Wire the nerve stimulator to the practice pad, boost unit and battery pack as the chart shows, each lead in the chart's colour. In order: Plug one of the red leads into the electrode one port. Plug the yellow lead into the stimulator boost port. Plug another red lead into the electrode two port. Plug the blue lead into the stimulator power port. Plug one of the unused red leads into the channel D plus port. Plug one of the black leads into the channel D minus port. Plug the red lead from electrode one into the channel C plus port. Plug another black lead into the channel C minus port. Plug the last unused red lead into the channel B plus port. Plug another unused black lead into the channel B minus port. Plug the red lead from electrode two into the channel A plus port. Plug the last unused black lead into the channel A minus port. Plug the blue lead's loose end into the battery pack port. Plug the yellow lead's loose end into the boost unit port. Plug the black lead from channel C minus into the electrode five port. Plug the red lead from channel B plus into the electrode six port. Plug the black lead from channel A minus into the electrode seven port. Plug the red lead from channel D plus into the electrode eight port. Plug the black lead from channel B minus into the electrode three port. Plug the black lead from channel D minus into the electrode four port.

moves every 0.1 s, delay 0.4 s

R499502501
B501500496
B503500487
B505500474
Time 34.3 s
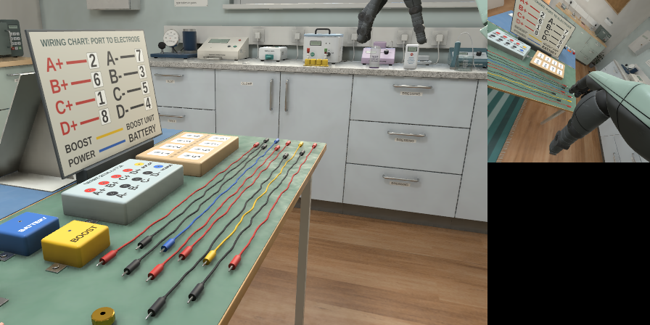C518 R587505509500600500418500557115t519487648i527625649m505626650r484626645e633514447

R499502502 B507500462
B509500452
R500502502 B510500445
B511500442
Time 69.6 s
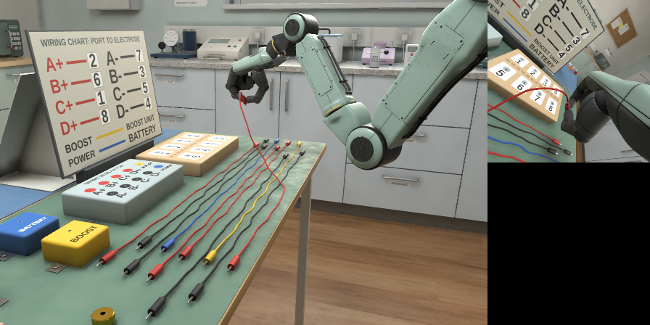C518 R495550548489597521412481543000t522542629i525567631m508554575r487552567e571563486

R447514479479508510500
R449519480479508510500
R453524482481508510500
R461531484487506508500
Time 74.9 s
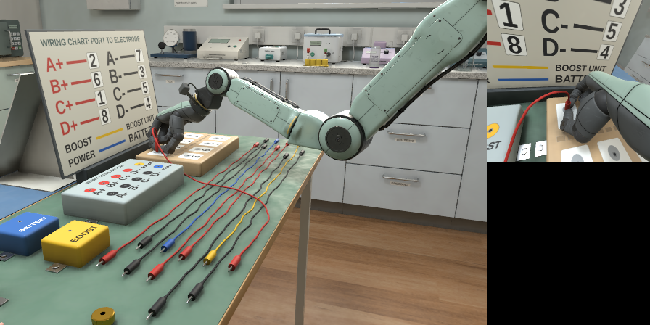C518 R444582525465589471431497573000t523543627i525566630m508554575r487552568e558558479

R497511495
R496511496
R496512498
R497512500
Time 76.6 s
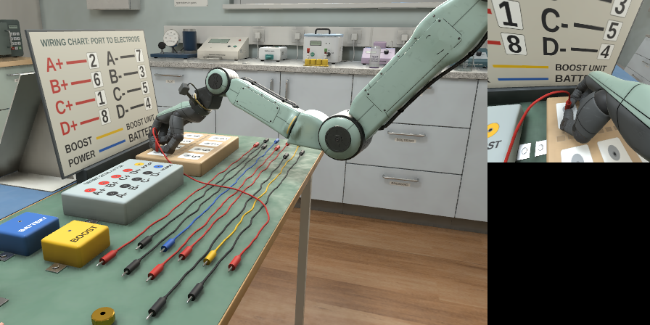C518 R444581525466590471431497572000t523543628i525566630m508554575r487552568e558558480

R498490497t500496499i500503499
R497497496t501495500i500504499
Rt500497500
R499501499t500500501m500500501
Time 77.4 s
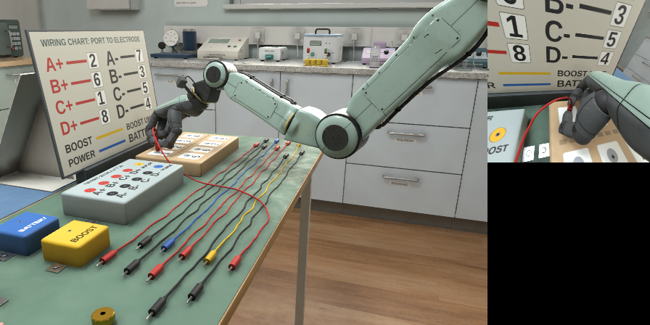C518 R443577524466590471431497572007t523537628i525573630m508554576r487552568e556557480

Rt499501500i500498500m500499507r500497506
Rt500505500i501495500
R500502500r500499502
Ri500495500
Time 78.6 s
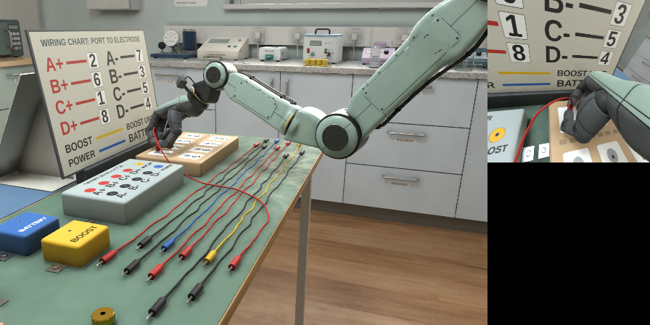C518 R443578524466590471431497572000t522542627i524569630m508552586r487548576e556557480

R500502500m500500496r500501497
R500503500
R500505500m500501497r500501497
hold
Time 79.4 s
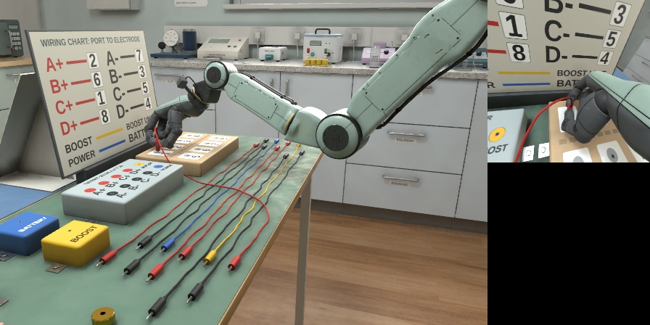C518 R443578524466590472431497572000t521543627i528568631m508553577r487550569e557557480

R500507499
R500509499
R500511499
R500513499
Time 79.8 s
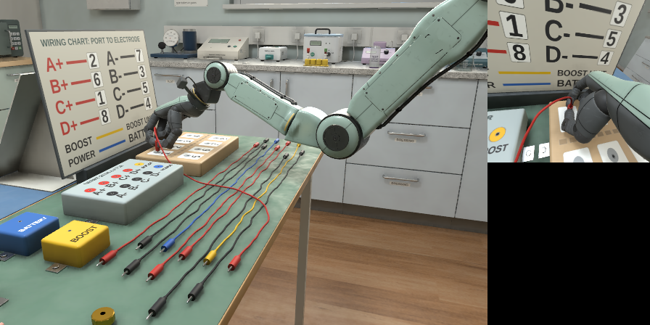C518 R443578524466590472431497572000t521543627i528568631m508554576r487552568e557557480

R500515499
R500517499
R501515499
R501513499
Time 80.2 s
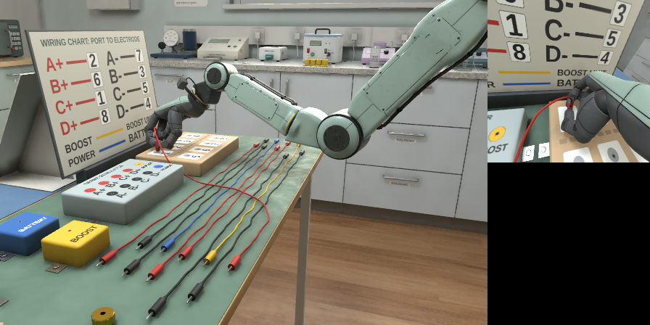C518 R443578524465589472431496572000t522543627i528568630m508554576r487552568e557557479

R501513499t504515494i500484490
Rt502515493i500485491
hold
R502512500t502512495i502487493
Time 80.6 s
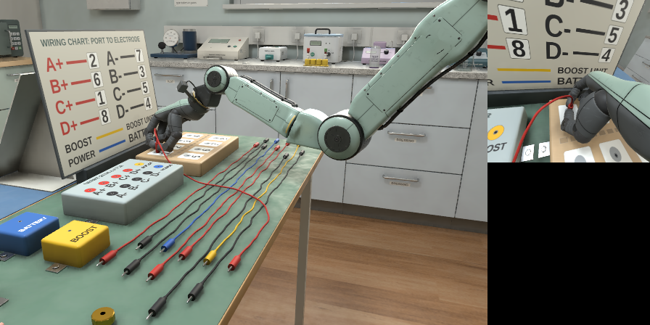C518 R443580524465589472431496572000t522543627i528568630m508554576r487552568e557558479

R502506500t502504499i502495498
R501500501t501500500i501500500
R501498501t500499500
R502497503t500499500i500501500
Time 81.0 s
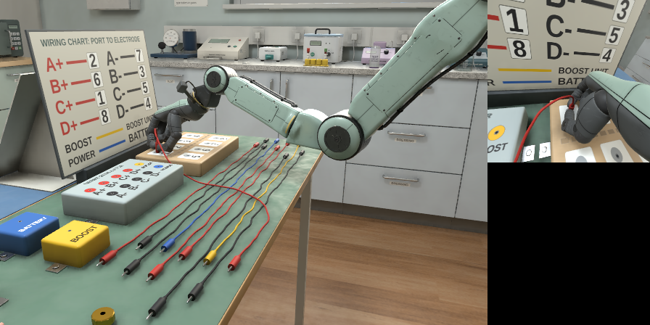C518 R443580524465589472431496572000t521543627i524569630m508554576r487552568e557558479

R506495505500500500500t500499500i501501500
R509493508t500497500i501503500
R511487509t500494500i499507499m500499504r500499503
R513479511501499500500t500495501i498506500m500500507r500499506
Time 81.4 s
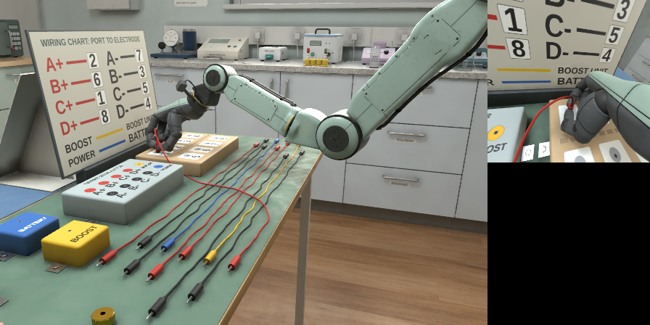C518 R443579524466590471431497572001t522542627i526570631m508554576r487552568e557557480

R522470515504498498500m500500507r500499506
R530464517508496497500i498501500m500500507r500499506
R536461519513493495500m500499506r500498505
R540462520516491494500i499500500m500499505r500498505
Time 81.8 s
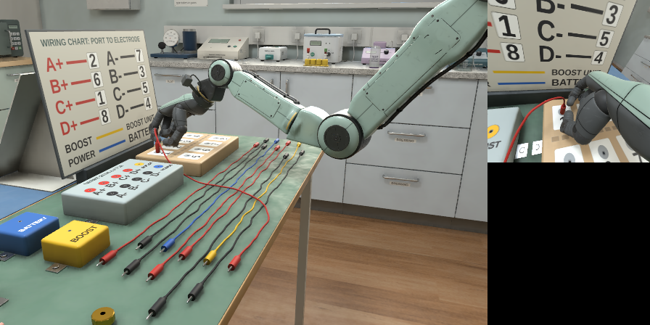C518 R447574528466590472431497572007t522538627i526575630m508553578r487551569e558557482

R543465521519490493500
R545470522520489492500
R548478522522489491500
R551486524523488491500
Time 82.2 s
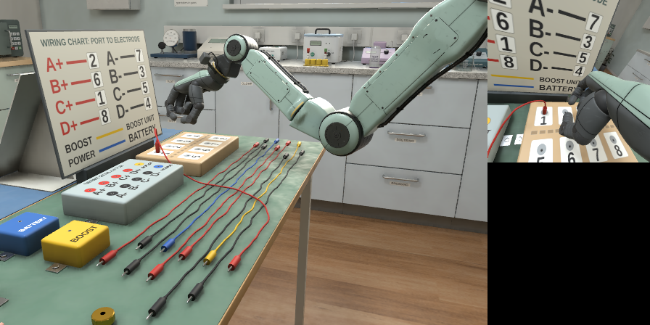C518 R461558537472595484426490566010t522536628i523577630m508553588r487549577e560557486

R553494525523488491500
R554499526523488491500
R555504526523489491500
R554507525522489491500
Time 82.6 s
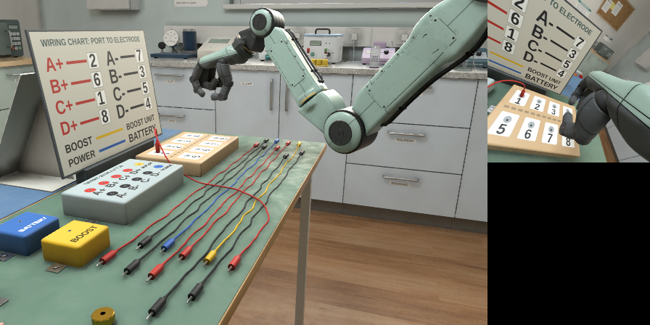C518 R485546549484597515413478545010t522536628i523577631m508552589r487548580e566558489

R553513524522489491500
R551521524522489492500
R548531523521489492500
R545538521520490493500
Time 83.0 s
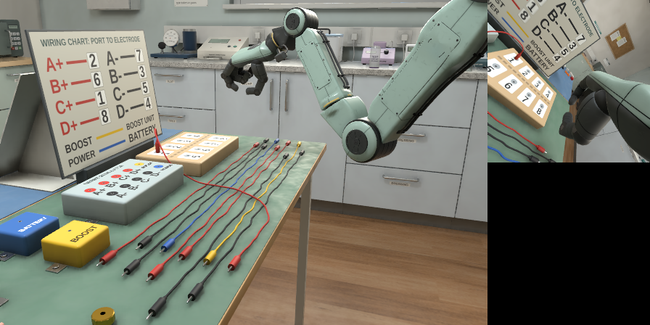C518 R509546562490588546405478521010t522536628i523577631m508552589r487548580e580565488

R542543520518491494500
R539546518516493494500
R533547516513495495500
R525545512509496497500
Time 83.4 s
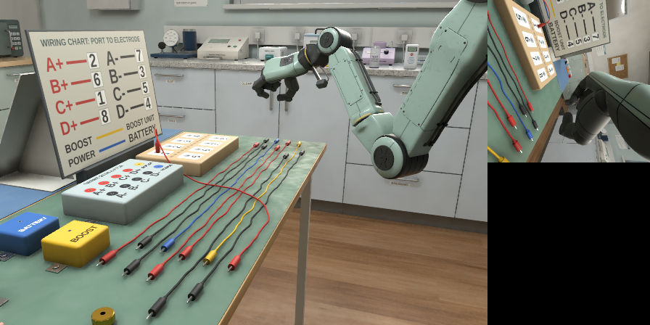C518 R527555572489573567401484501010t522536628i523577631m508552589r487548580e596573477

R515537507505498498500
R506528503
R501516500
hold
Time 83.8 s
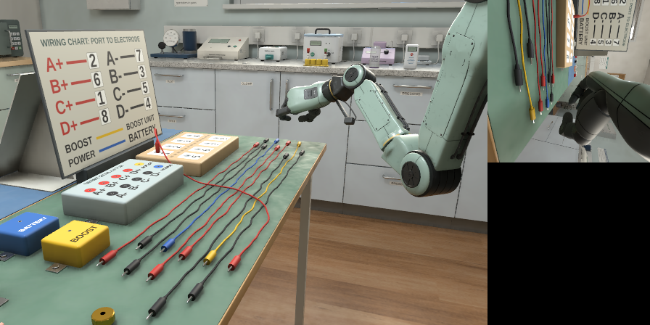C518 R544576581485557581401492487010t522536628i523577631m508552589r487548580e605577466

hold
hold
hold
hold
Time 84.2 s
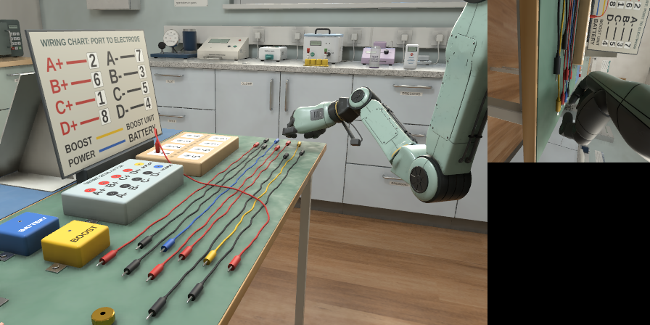C518 R546583582485556582401493487010t522536628i523577631m508552589r487548580e606577464

hold
R499507499500502500500
R499513498500505501500
R499515497
R500513498500501500500
R500510500
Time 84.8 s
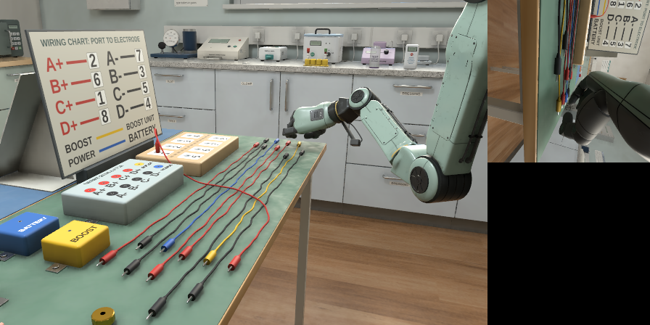C518 R546584582486556582401493488010t522536628i523577631m508552589r487548580e606577463

R500508500
hold
R500505500t501499501
Rt502499501
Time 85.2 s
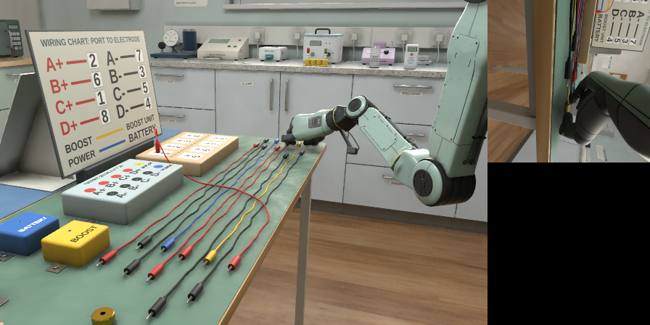C518 R545589582489556582401493491009t521536628i523577631m508552589r487548580e606577461

Rt503499502
Rt502500501i500498500
Rt502504501i501495500
hold
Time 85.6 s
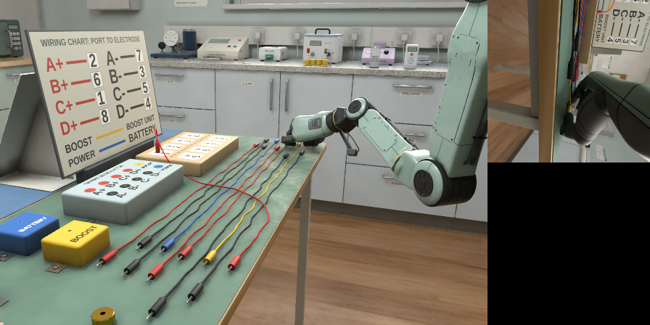C518 R546590582488556582401493491009t520536628i523577631m508552589r487548580e606578460

Ri501495500
Ri500495500
Ri500495500
Rt501502500i501494500
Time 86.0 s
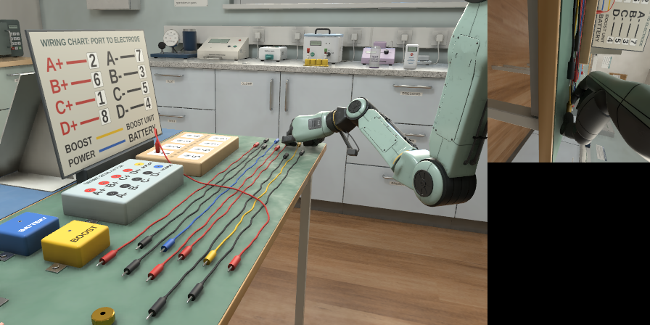C518 R546589582489556582401493491006t521539628i524574631m508552589r487548580e606578460

Rt501503500
Rt501504500i501494499
Rt501500500i500498499
Rt501505497i501492496m500500498r500500498
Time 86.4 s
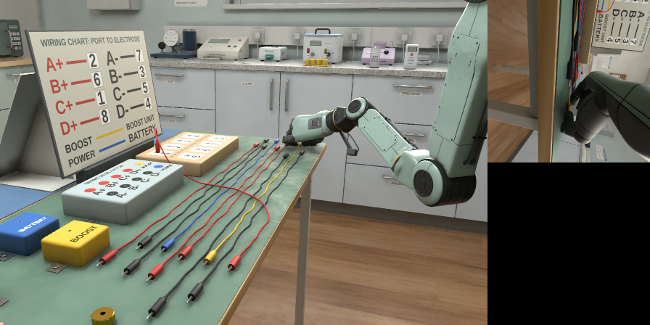C518 R545589582488556582401492491002t521540629i524571631m508552589r487548580e606578460

Rt502512493i503487492m500500496r500500496
Rt503516491i504483489
Ri503484491m500500496r500500496
R501506499t503516492m500500496r500500497
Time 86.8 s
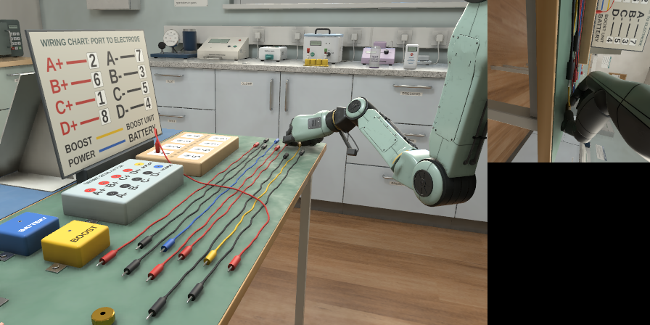C518 R545589582488555582401492491000t522543628i524569631m508552588r487548578e606578460

Rm500500496r500500497
Ri502483491m500500496r500501497
Rm500500496r500501497
hold
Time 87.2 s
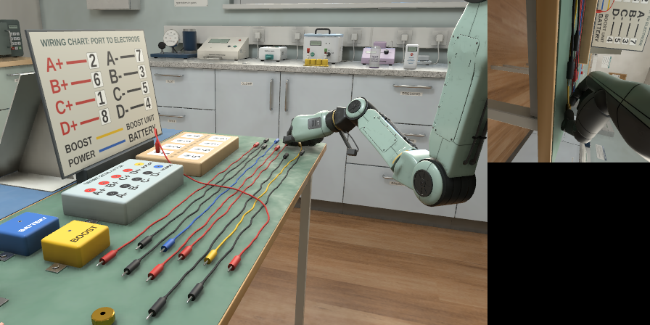C518 R545589582488555583401492491000t522544628i526568630m508553583r487548574e606577461

Rt503516491m500501497r500501497
hold
hold
Rm500501499r500502499
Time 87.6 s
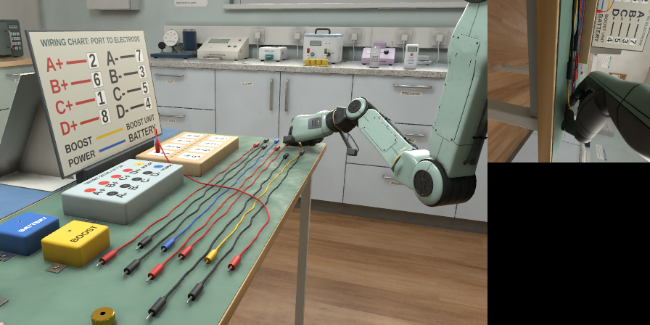C518 R545589582488555582401492491000t521543628i524568631m508553578r487549570e606578460

hold
R501504499
R501492497
R498477493499500500500
R489461485497501501500
R480454478494503502500t503513493i503487493m500500499r500500499
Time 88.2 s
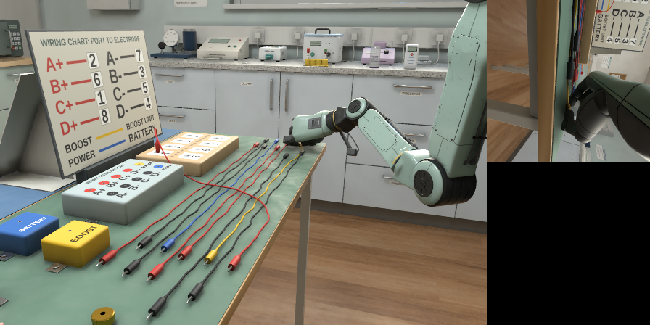C518 R545589581489556582401493491000t521543629i524568631m508554576r487552568e606578460

R470455473490506504500t503510495i502490495
R463459471486507506500t503512493i502487493
R460461469483508508500t503514492i501486492
R458463468482509508500t503516491i502485491m500500501
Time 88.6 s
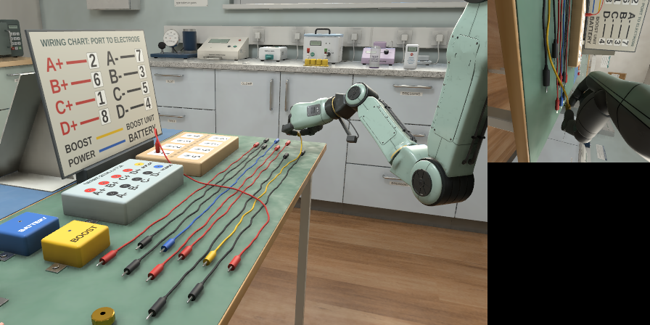C518 R541574575489559580401491494000t521543629i525568631m508554576r487552567e605577462

R455469466481509508500t503517490i502484490r500500501
R452476465480509509500
R451484463480509509500
R450491462480510509500
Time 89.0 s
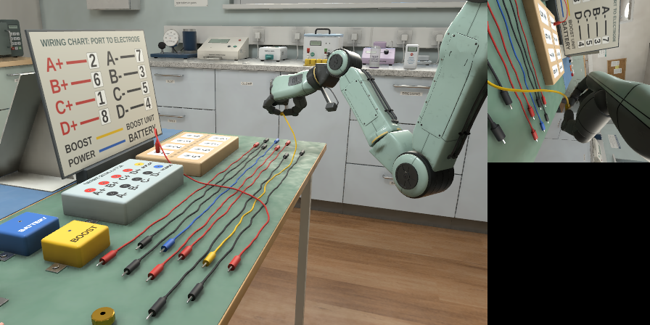C518 R522556559492578562403480512000t522543629i526567631m508554575r487552567e595575471

R450496462479510509500
R450499462479509509500
R450500462480509509500
R450501461480510509500
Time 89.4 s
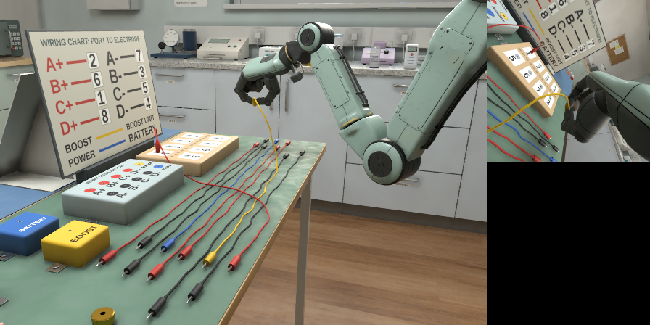C518 R500550542489592537409475534000t522543629i527567631m508554576r487552568e580570476

R450502461480510510500
R450504462480510510500
R451507462480510510500
R452510462479510510500
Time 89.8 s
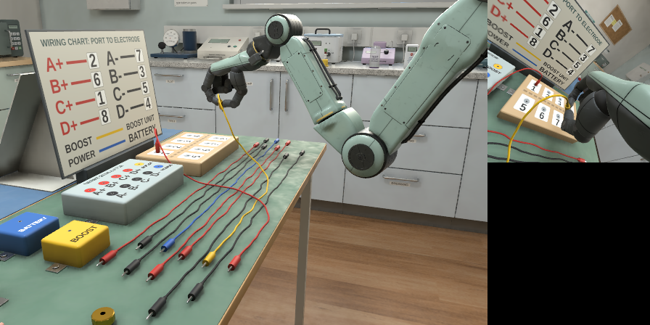C518 R481550526481597513418477552000t522543629i527567631m508554576r487552568e568565475

R452513463479510510500
R453517464480510510500
R460527469484508508500t504517490
R470537475490505506500
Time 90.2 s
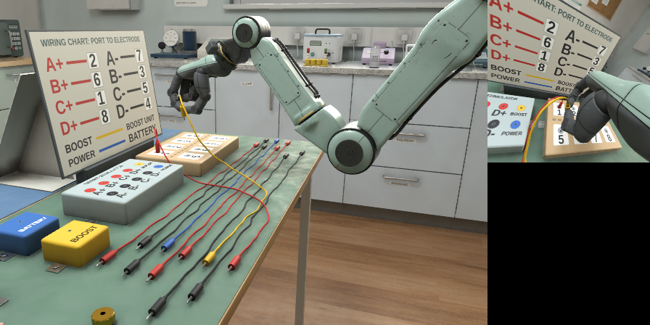C518 R459552507469594487430486570000t522543629i527567631m508554576r487552568e560562470

R483537486495503504500
R495531496
R501519501500500501500t503518490i502482489
R501508501t502516491i501483490
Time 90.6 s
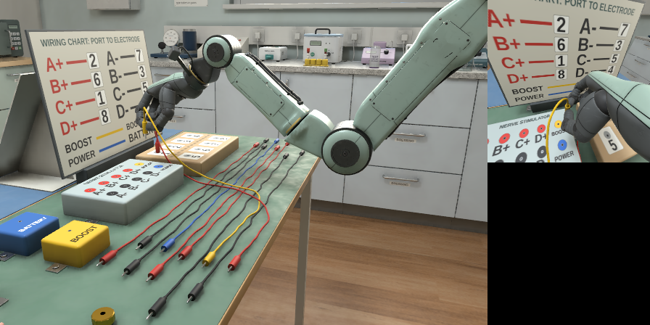C518 R440565491457585469440498580000t522543629i527567631m508554576r487552568e557562465

Rt502515492i502485491m500500499
Rt502511495i502488494r500500499
Rt502509496i502491495
hold
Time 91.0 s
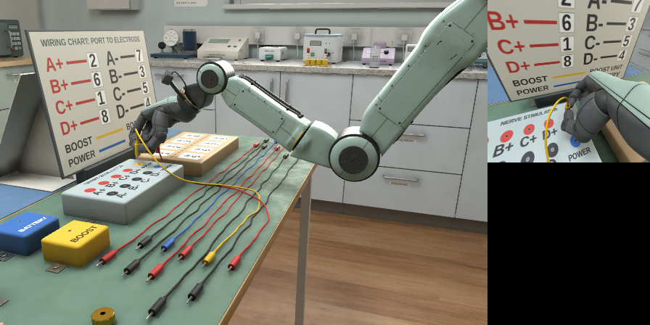C518 R439571491456584469440498580000t521543629i525567631m508554576r487552568e560564463

Ri502491495
hold
hold
R500503500500500499500
